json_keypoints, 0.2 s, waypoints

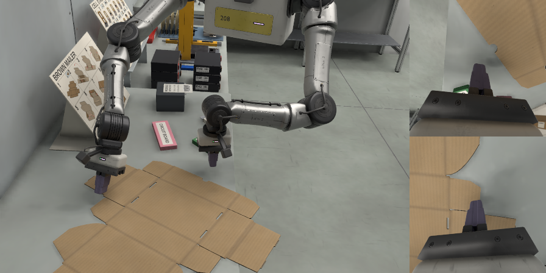R 741 -173 44, 46 0 -89, 7 -100 4, 0. L 490 59 48, 0 0 -100, 49 -87 0, 0. Base. Camera 1438 373 762, -80 -29 -53, -37 93 5
{"right": {"points": [685.4, -172.8, 150.7, 739.9, -163.2, 43.8, 741.4, -183.1, 44.6]}, "left": {"points": [489.4, 58.7, 167.9, 494.5, 49.8, 47.9, 484.6, 67.2, 47.9]}, "base": [0.0, 0.0, 0.000]}

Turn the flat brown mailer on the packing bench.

{"right": {"points": [686.8, -181.6, 146.0, 744.1, -179.3, 40.1, 741.7, -199.6, 40.3]}, "left": {"points": [556.3, 160.5, 167.9, 557.8, 150.4, 47.9, 555.3, 170.7, 47.9]}, "base": [-0.1, -0.1, 0.000]}
